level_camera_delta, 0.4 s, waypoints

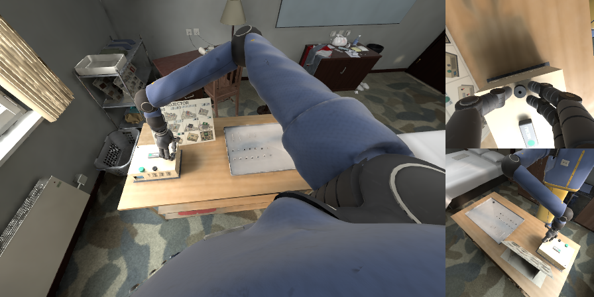R -300 718 506, 0 100 0, -23 0 -97, 28, tips 0 -26 177, 15 24 178, -15 24 178. Base. Head -26 53. Camera 1644, 0 80 60, 100 0 0

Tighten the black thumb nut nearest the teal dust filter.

R499500499500406499499t500500500i500500500m500501500 B500500500 E501500
